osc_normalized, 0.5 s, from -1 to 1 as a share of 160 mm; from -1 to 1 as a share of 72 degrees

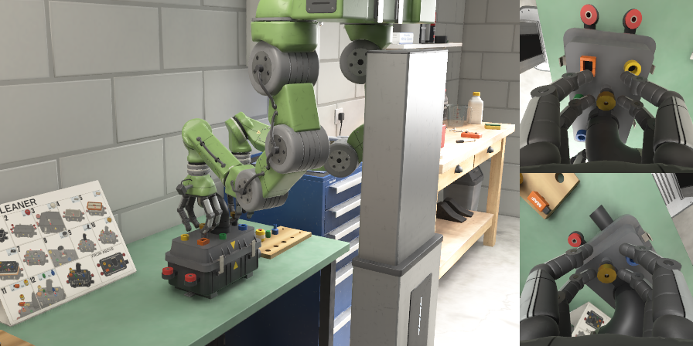R 419 -109 966, 0 0 -100, -80 60 0, 31, tips 19 -24 146, 18 24 147, -18 23 146, -18 -23 146. L 430 64 966, -1 0 -100, 100 6 -1, 33, tips 18 25 146, 18 -25 147, -18 -23 147, -18 23 147. Base. Camera -584 1255 1480, 55 -80 -23, -82 -57 1

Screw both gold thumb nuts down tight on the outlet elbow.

[0.000, 0.000, 0.000, 0.000, 0.000, 0.000, 0.53, 0.000, 0.005, 0.006, 0.000, -0.011, 0.001, 0.000, 0.000, 0.000, 0.000, 0.000, 0.000, -0.107, 0.088, 0.016, 0.001, 0.000, 0.157, 0.49, 0.000, -0.001, 0.003, 0.000, 0.000, 0.001, 0.000, -0.006, 0.001, 0.000, 0.008, 0.001, 0.000, 0.000, 0.000]
